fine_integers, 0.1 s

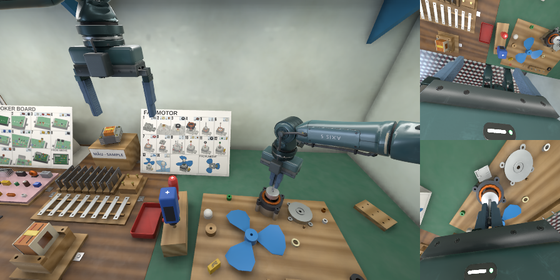R 554 -194 142, 0 -1 -100, -63 -77 1, 7. L 459 205 439, 0 0 -100, 0 -100 0, 110. Base. Camera 119 4 588, 84 4 -54, 5 -100 0
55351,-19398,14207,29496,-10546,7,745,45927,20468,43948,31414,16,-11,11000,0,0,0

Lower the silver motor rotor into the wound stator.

55366,-19455,13402,29499,-10556,36,42,45896,20474,43959,31412,16,-8,11000,1,0,0
